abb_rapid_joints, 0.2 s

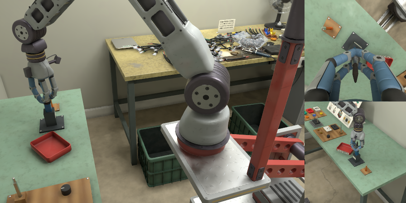R joints 33 32 98 0 50 -163, 777 -310 122, 0 0 -100, -63 77 0, 0, tips 19 -3 144, 18 4 145, -18 3 144, -18 -5 145. Torso joints 367. Camera 665 598 613, -27 -81 -52, -95 31 0
MoveAbsJ [33.0,32.0,98.2,0.3,49.8,-162.6], vmax, fine, tool0;
g_MoveTo 0.0;
Set_thumb [19.0,-3.1,144.3];
Set_index [18.4,4.2,144.7];
Set_middle [-18.4,2.7,144.1];
Set_ring [-18.4,-4.6,145.2];
Set_torso [366.6];

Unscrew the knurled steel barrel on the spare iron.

MoveAbsJ [32.9,31.9,98.2,0.1,49.8,-167.5], vmax, fine, tool0;
g_MoveTo 15.0;
Set_thumb [18.0,-16.1,147.3];
Set_index [18.4,16.2,146.7];
Set_middle [-18.4,16.7,147.0];
Set_ring [-18.4,-15.6,147.2];
